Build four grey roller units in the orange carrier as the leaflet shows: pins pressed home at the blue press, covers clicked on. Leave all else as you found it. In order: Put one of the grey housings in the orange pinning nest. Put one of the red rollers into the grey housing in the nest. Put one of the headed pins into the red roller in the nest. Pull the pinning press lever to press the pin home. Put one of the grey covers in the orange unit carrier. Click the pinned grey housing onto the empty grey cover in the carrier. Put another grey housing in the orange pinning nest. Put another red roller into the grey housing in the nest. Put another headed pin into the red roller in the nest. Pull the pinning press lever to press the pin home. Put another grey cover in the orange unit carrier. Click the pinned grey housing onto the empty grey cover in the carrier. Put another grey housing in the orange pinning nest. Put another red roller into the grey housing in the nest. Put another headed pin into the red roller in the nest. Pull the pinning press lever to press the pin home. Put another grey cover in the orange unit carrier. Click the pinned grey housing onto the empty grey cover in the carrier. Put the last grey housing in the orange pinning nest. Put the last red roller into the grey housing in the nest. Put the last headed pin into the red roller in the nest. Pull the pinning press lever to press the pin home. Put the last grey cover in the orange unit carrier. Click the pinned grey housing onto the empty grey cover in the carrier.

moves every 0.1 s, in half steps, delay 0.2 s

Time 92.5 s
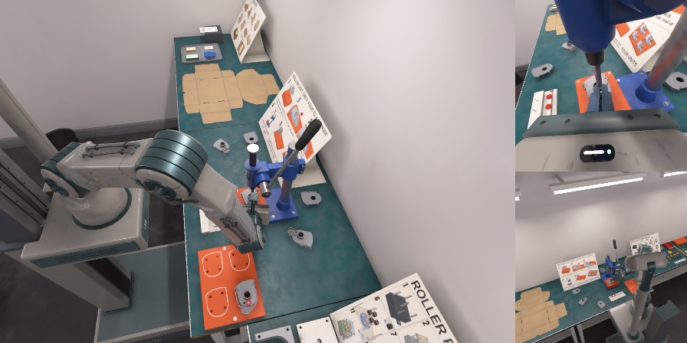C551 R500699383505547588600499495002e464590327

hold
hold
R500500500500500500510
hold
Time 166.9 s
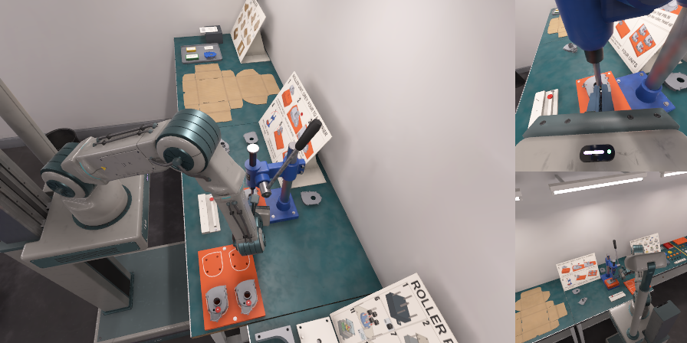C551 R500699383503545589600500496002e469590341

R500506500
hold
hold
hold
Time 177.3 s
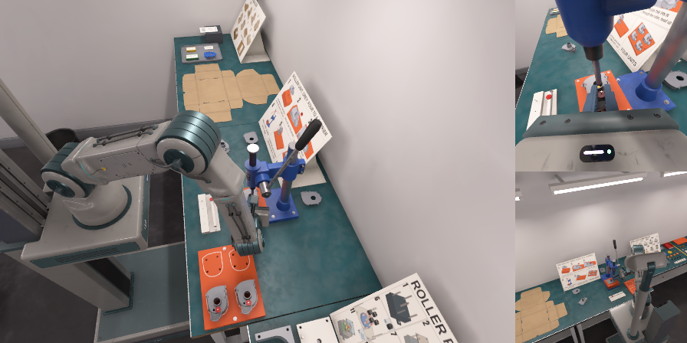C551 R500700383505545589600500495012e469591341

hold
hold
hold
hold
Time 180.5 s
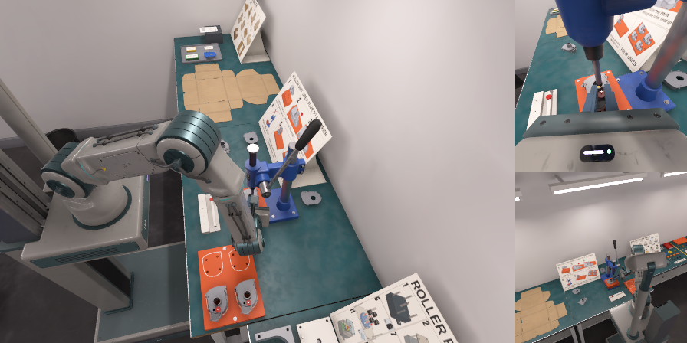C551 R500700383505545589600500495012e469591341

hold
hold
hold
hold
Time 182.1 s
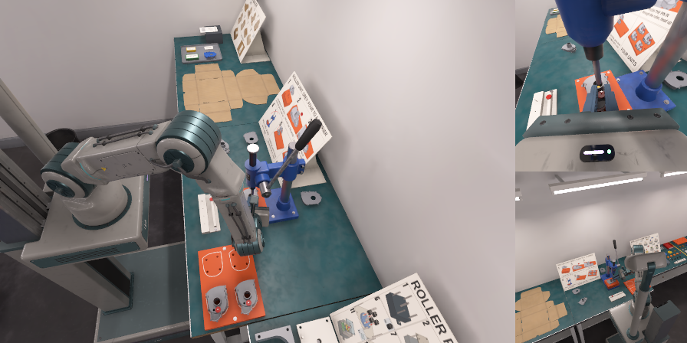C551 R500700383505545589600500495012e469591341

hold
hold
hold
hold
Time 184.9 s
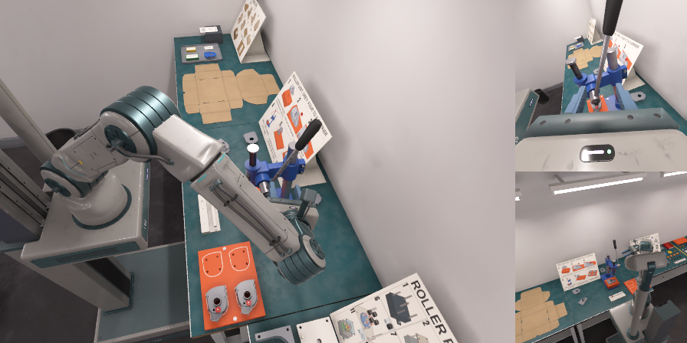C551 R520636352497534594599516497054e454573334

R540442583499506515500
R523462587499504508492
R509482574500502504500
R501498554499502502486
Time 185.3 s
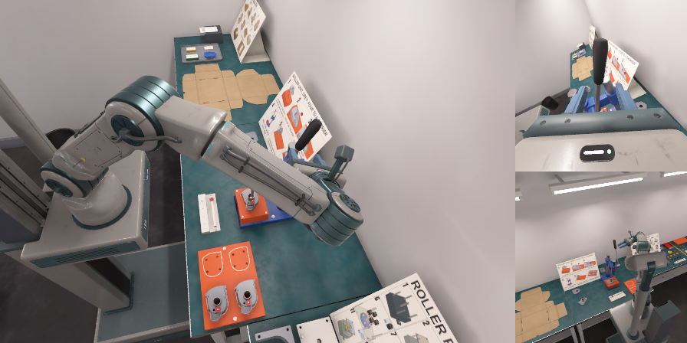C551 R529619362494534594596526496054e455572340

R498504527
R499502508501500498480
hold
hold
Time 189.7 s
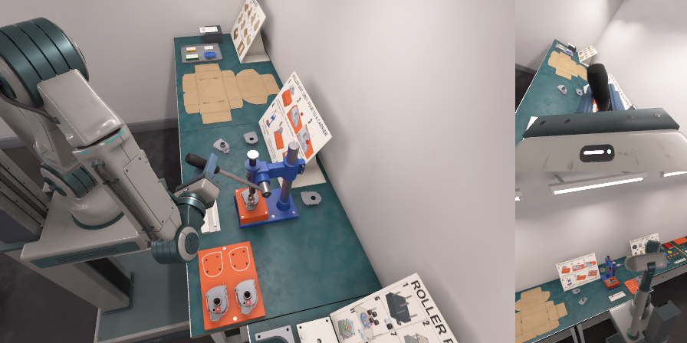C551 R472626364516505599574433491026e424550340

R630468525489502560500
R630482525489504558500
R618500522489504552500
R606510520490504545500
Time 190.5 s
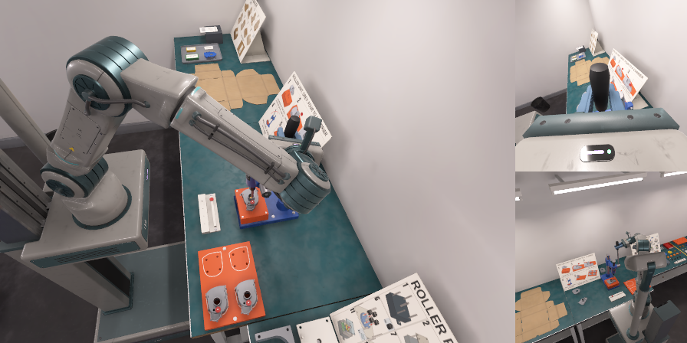C551 R522613374497533595598518497026e446562346

R521506501
hold
R500502500
R500502500501500498500
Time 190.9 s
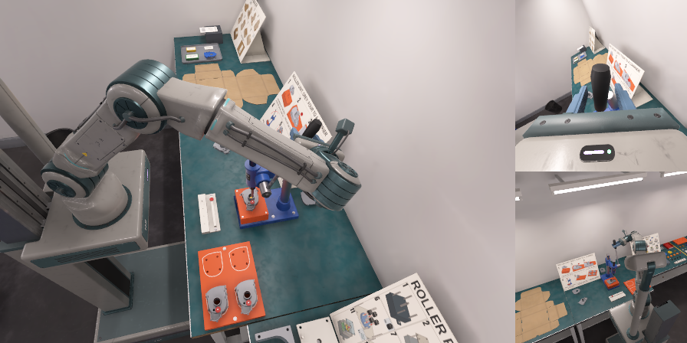C551 R531616376494534594595531495054e454569346

R500502500500500500500
R500500500
hold
hold
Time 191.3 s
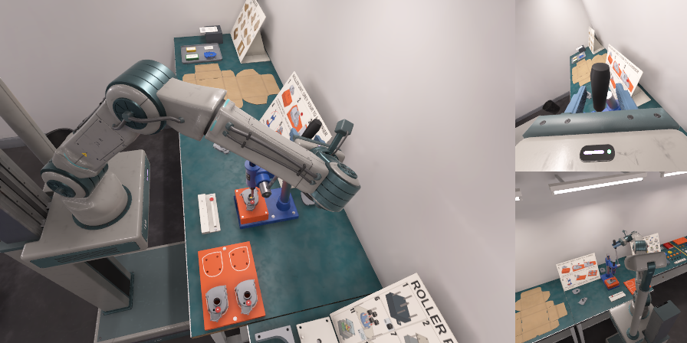C551 R531616376494534594596529495054e454569345

hold
hold
hold
hold
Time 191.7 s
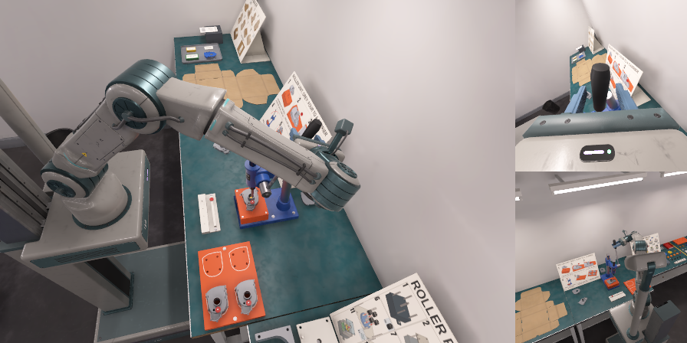C551 R531616376494535594596529495054e454569345

hold
hold
hold
hold
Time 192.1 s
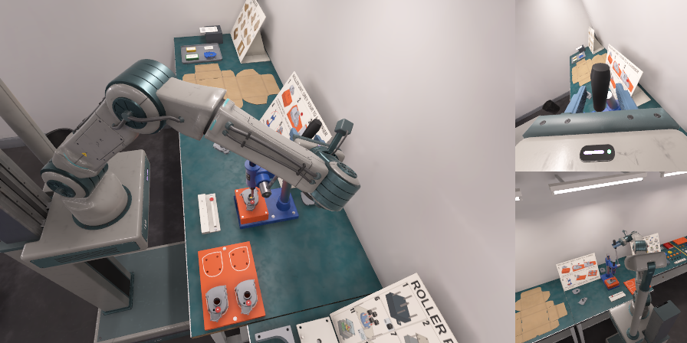C551 R531616376494535594596529495054e454569345

hold
hold
hold
hold
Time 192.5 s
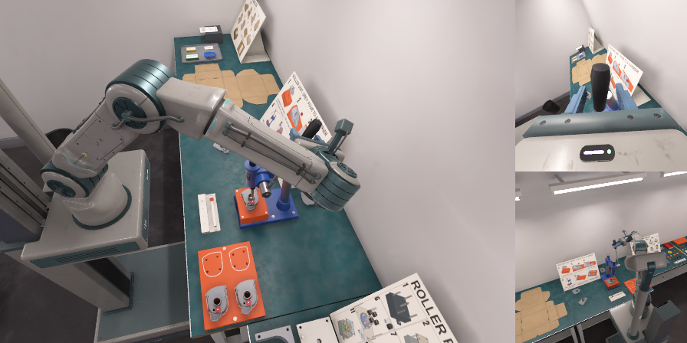C551 R531616376494535594596529495054e454569345

hold
hold
hold
R501490475
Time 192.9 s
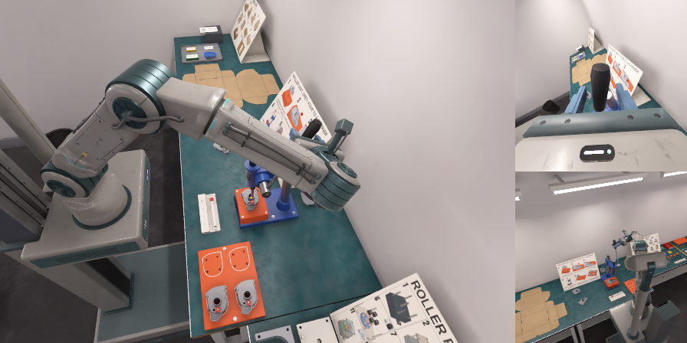C551 R531616376494535594596529495054e454569345

R503482446500500500506
R508480415496496500500
R512484398489492502509
R519494398482488504500e534562438
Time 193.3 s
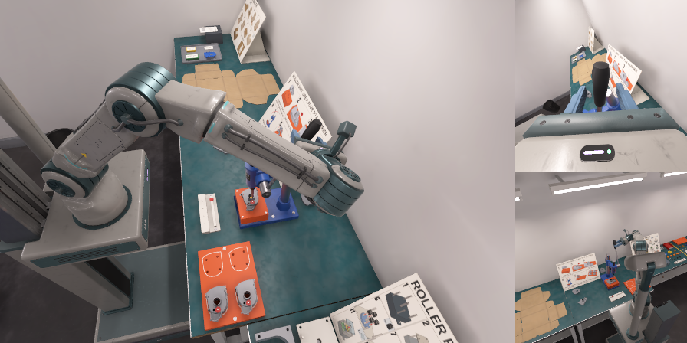C551 R531614371494535594596529495060e454570343

R520504407477484504507e538584427
R520520424480486501500e537592435
R520540452485490499500e531586452
R520554475489492496505e522572463
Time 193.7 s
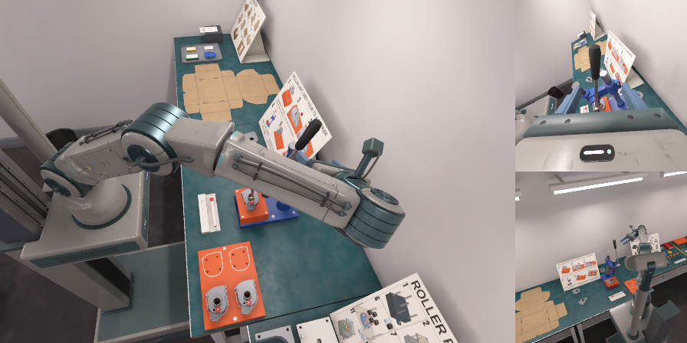C551 R535613350485546587595531500076e461583330

R523576500492496493500e508540479
R525600524496500488503e500506494
R525610548497502486500e495488502
R523606558499504485503
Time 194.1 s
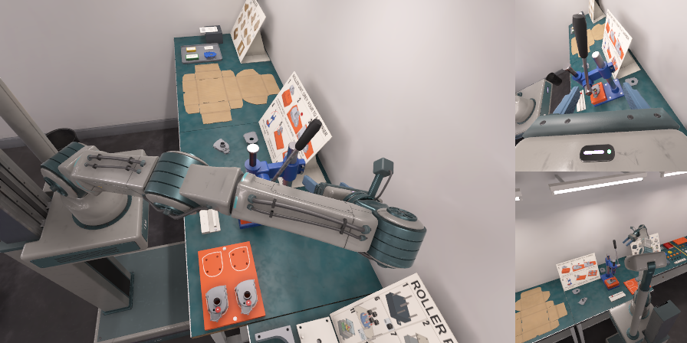C551 R539625343482554582596528502081e466598322

R520604561502504484500
R519604563503504486500
R521602565501506485500
R520600567501506485504
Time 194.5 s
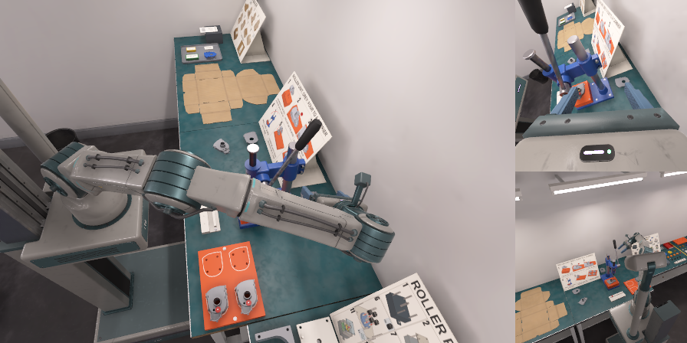C551 R544648354490556582598518500087e466597323

R519600569500504487500
R521600570500502489500
R522596572498502489500
R522592574495502490500
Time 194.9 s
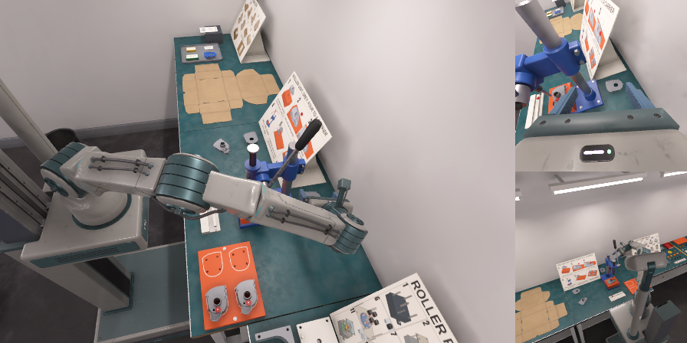C551 R549670369498555583600508498091e470603326

R522590579494500493500
R525588582491498497500
R521582576491498497500
R515574568492498497500
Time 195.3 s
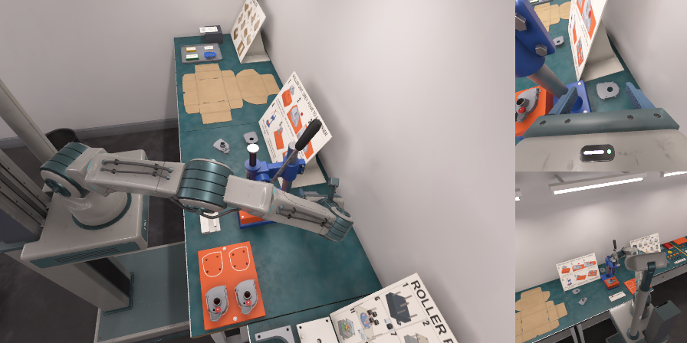C551 R553690385501557582600501497091e476614333

R509560546
R505544527
R500522511
hold
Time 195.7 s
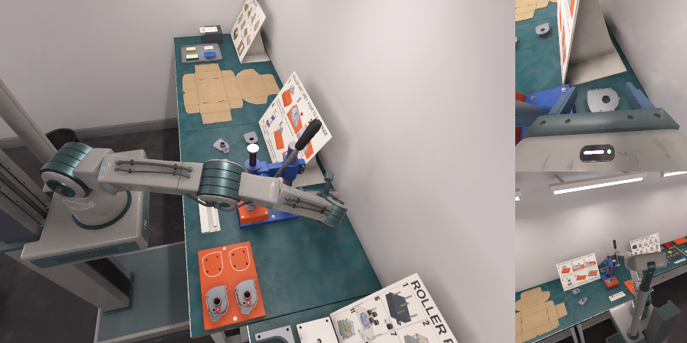C551 R557706399500561579600500499091e481626344

R500498500
hold
hold
R500518500
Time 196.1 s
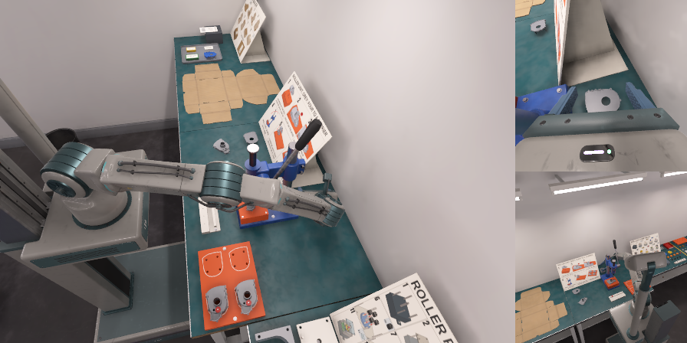C551 R557709401501561579600500499091e481629345

R499538502500500500496
R499542502
R500534500
R500518500
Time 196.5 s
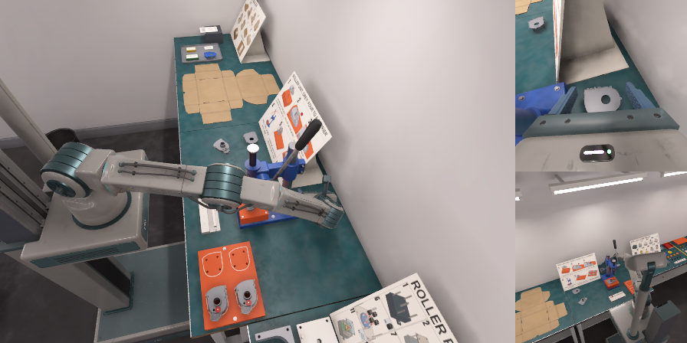C551 R557713401501561579600500499087e481632346

hold
hold
R499500497500500500460
R501500498500500500460
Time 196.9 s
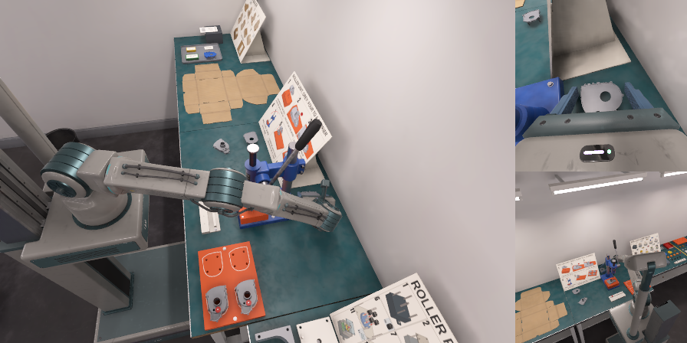C551 R557718401501561579600500499087e482636346

R500500500500500500460
R499500502500500500490
R500500500500500500490
R500500500500500500490
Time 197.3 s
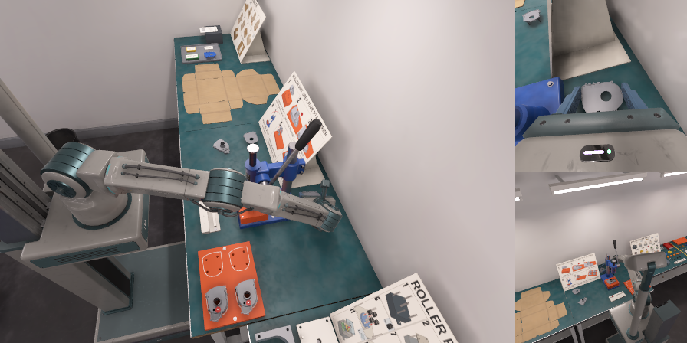C551 R557718401501561579600500499075e482636346

hold
hold
hold
hold
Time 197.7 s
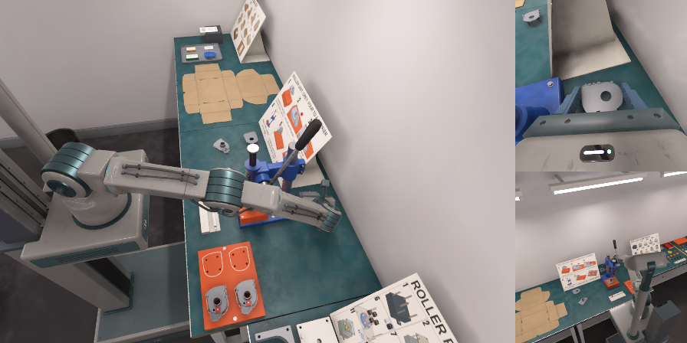C551 R557718401501561579600500499075e482636346

hold
hold
hold
hold
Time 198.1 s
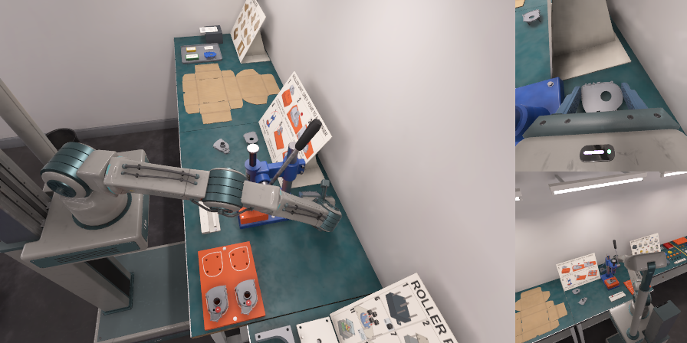C551 R557718401501561579600500499075e482636346

hold
hold
R501472498
R498446493498502499500
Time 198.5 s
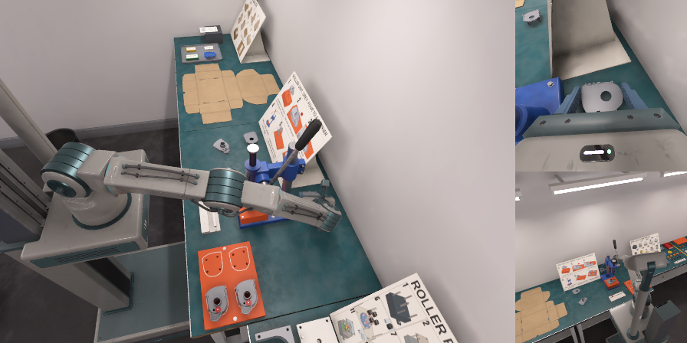C551 R557718401501561579600500499075e482636346

R489442466492510499500
R479456437486522497500
R471466406483534494500
R463472388479540492500
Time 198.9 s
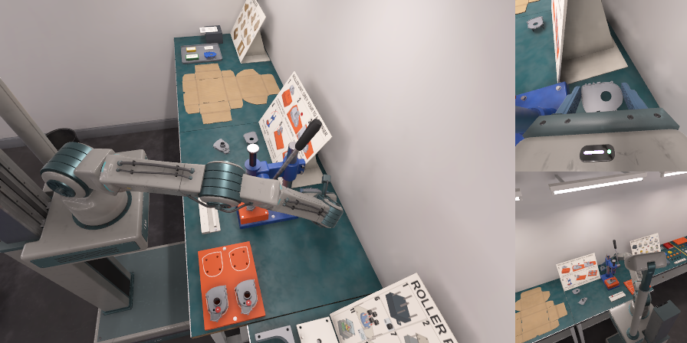C551 R557711400502562578600499497075e480625343

R455476381476546495500
R445480384477550498500
R431480393478556501500
R418480404480560503500
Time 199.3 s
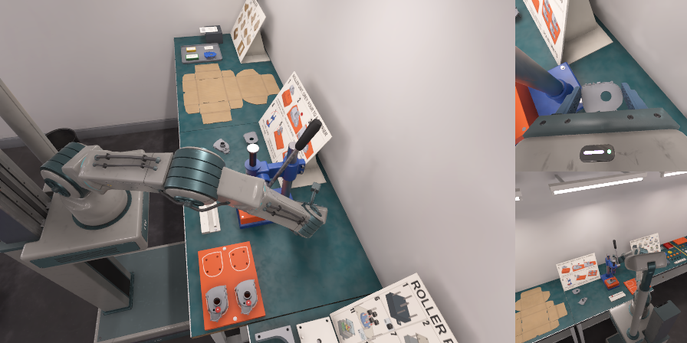C551 R550704378525571565596493471075e470599329

R406482414478564507500
R394486422480568508500e406476403
R387490430485568501500e404512385
R388490439495566492500
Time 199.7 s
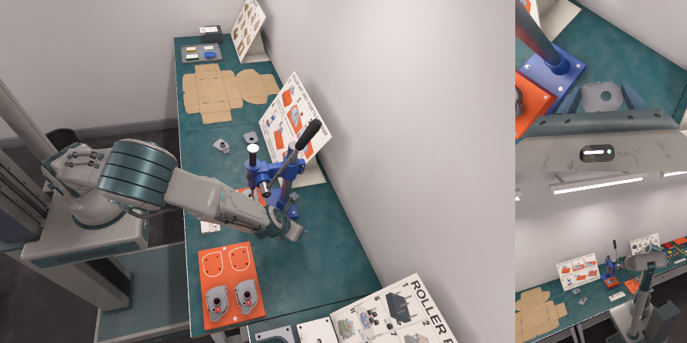C551 R532699354549581533571485431075e452583314

R393498454512556479500
R399510467529544468500
R418526480542530462500
R440540495543516465500
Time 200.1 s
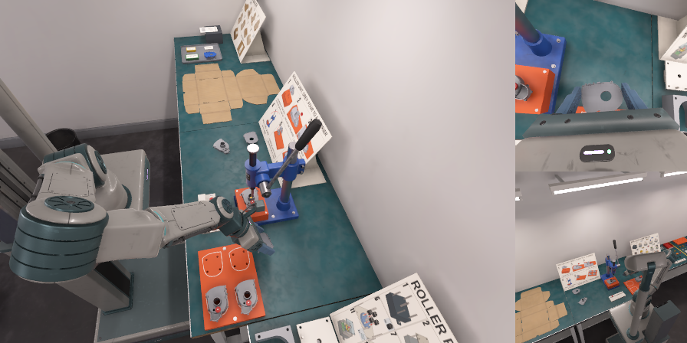C551 R508698340561579504531481407075e430591288

R468546505528506476500
R490546505
R499530502503500499500
R502512501
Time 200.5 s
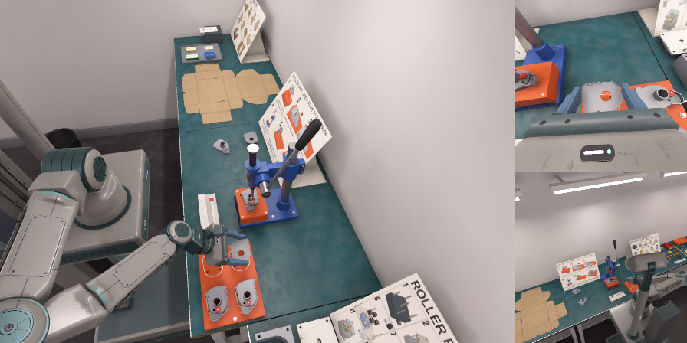C551 R494705337578561512514501401075e403628267

hold
R499502502
hold
hold
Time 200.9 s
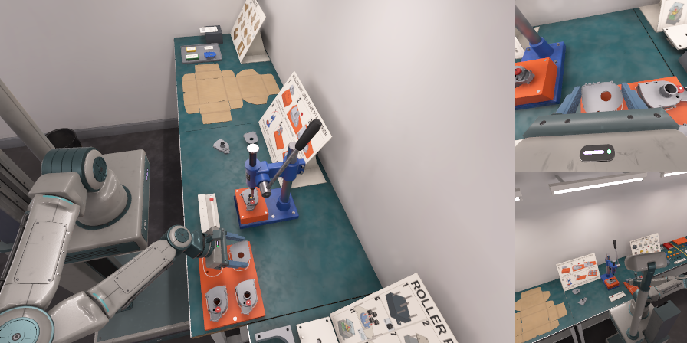C551 R494709337578561513514502401075e402632266

hold
hold
hold
hold
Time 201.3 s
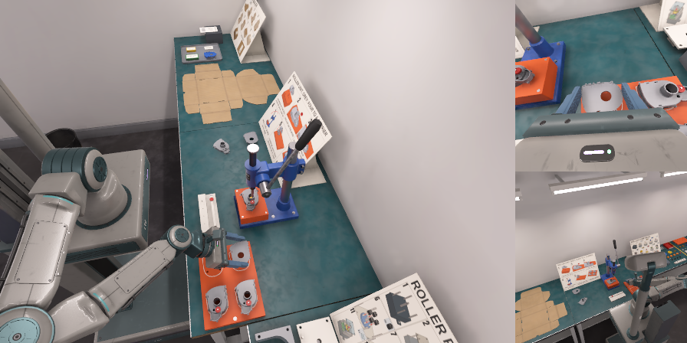C551 R494709338578561513514502401075e402633266

hold
hold
R499514497
R495528496
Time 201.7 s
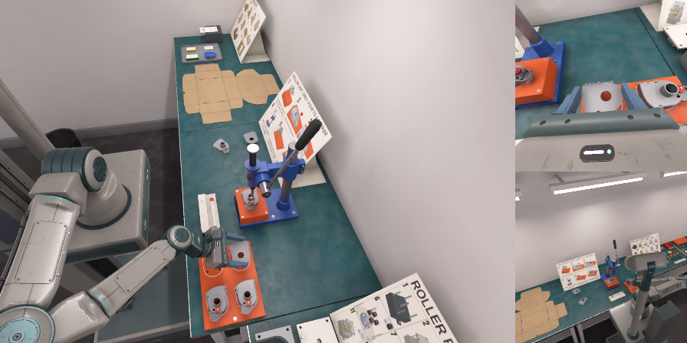C551 R494709338578561513514502401075e402633266

R495530496
R497524497
R498520499
R500516500
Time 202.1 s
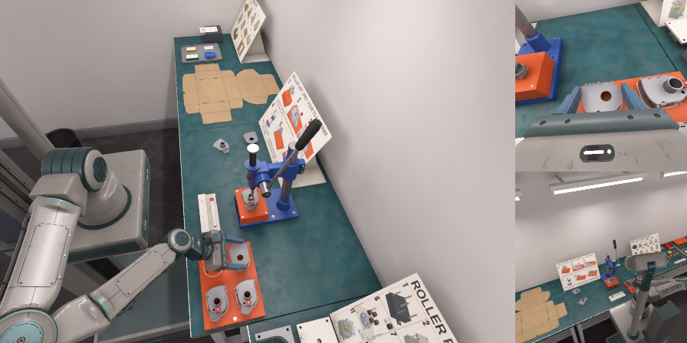C551 R493713337578561513514502401075e401637266

hold
R500502500
hold
hold
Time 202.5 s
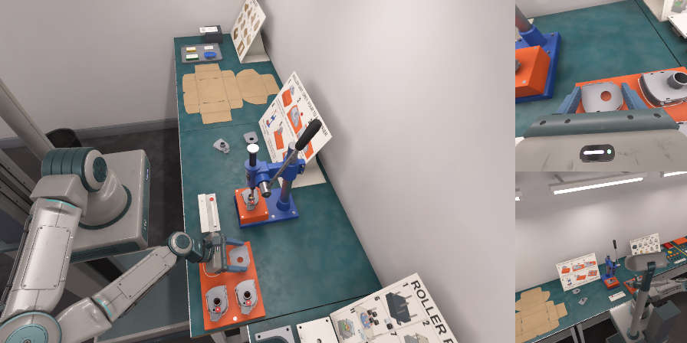C551 R493717337578561513514502401075e401640266

R500500500500500500511
hold
hold
hold
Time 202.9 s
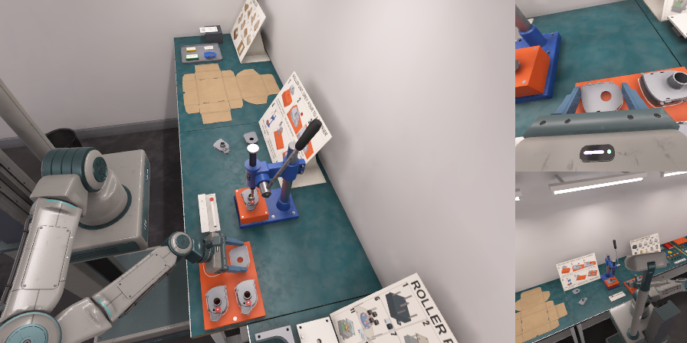C551 R493717337578561513514502401076e401640266

hold
hold
hold
hold
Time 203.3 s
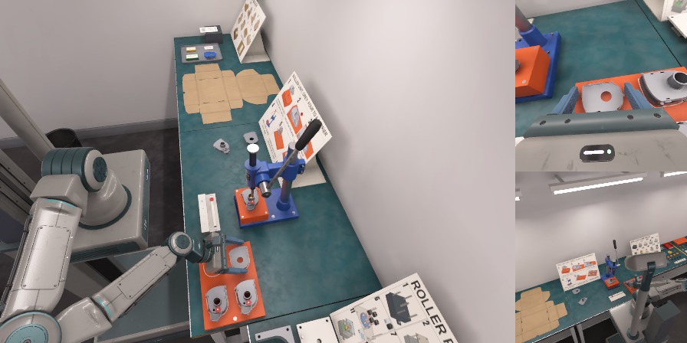C551 R493717337578561513514502401086e401640266

hold
hold
hold
hold
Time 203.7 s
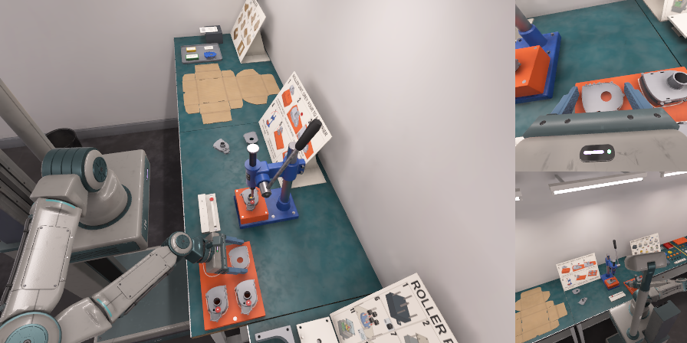C551 R493717337578561513514502401086e401640266

hold
hold
hold
hold
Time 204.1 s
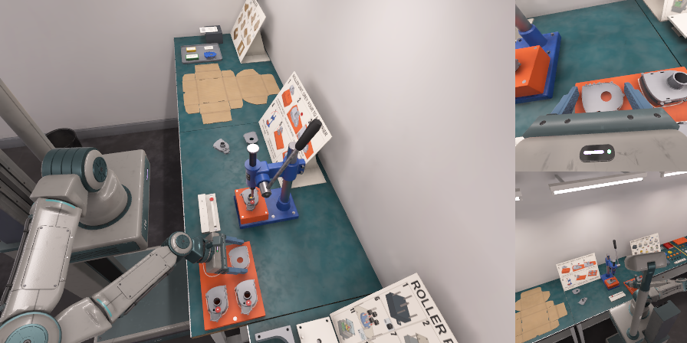C551 R493717337578561513514502401086e401640266

hold
hold
hold
hold
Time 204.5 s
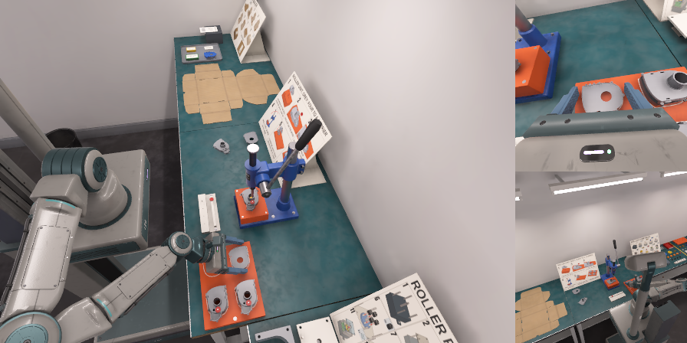C551 R493717337578561513514502401086e401640266

hold
hold
hold
hold
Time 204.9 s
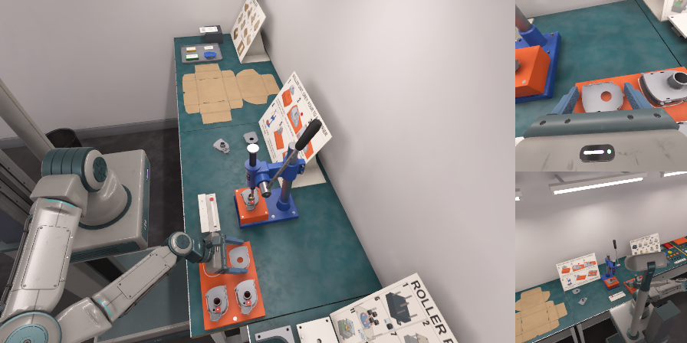C551 R493717337578561513514502401086e401640266

hold
hold
hold
hold
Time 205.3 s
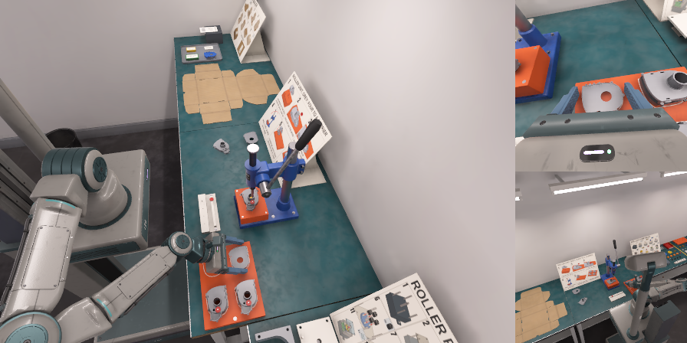C551 R493717337578561513514502401086e401640266

hold
hold
hold
hold
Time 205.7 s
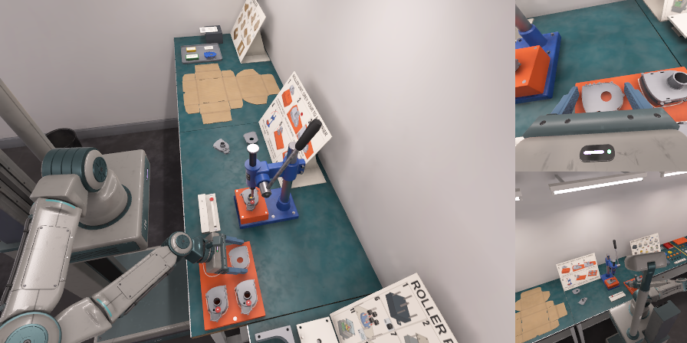C551 R493717337578561513514502401086e401640266

hold
hold
hold
hold
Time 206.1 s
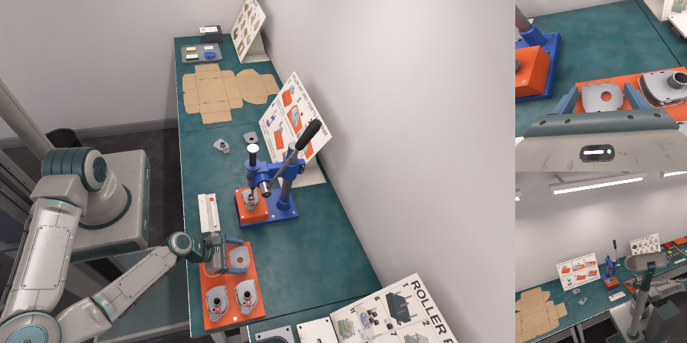C551 R493717337578561513514502401086e401640266

hold
hold
hold
hold
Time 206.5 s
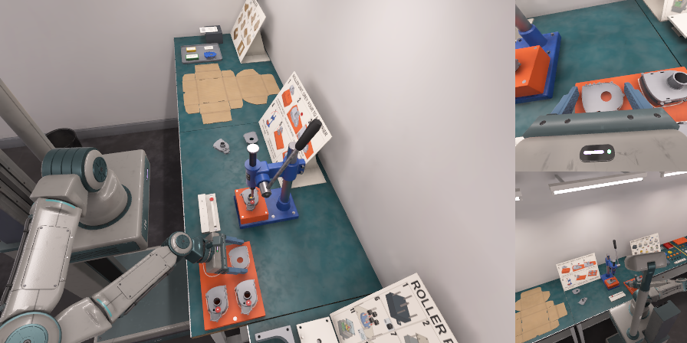C551 R493717337578561513514502401086e401640266

hold
hold
hold
hold
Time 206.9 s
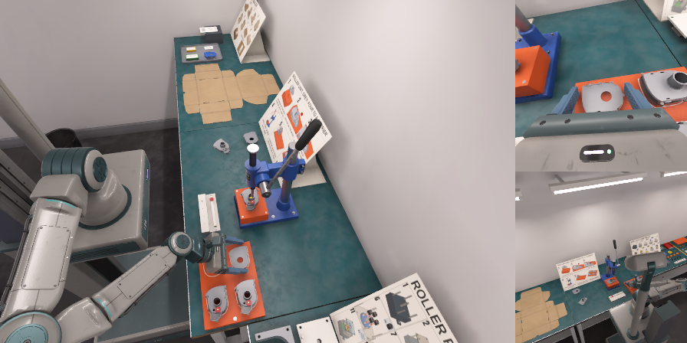C551 R493717337578561513514502401086e401640266

hold
hold
hold
hold
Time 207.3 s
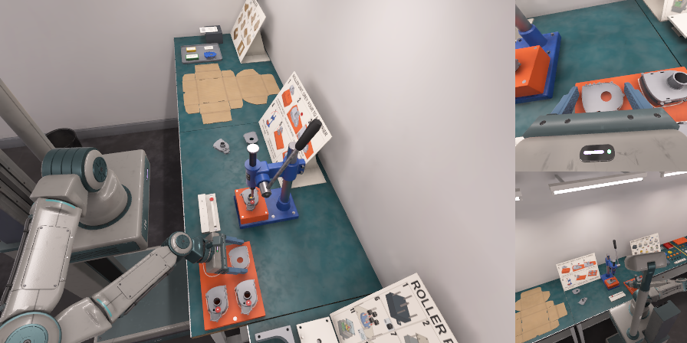C551 R493717337578561513514502401086e401640266

hold
hold
R500472500
R499444502499498502493
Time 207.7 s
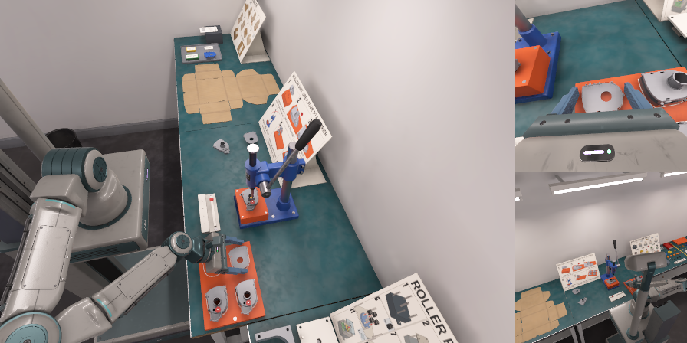C551 R493717337578561513514502401086e401640266

R502428511498490512500
R506428524495482524485
R508438535491472531500e570318558
R506450541487466534500e568328581
